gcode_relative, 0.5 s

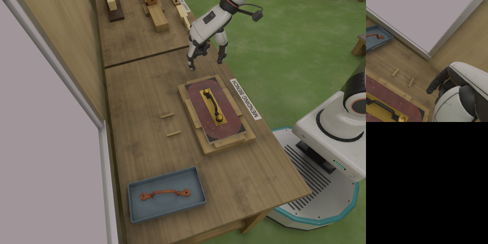R 405 -428 218, 0 -1 -100, 94 -33 0, 57, tips 22 13 177, 22 120 178, 9 62 105, -14 57 93, -30 56 85. Base. Camera 808 81 754, -27 -51 -81, -82 56 -8

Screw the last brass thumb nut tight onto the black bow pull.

G91 G1 X0.4 Y-0.4 Z7.5 A0.0 B-0.1 C1.8 S57.0
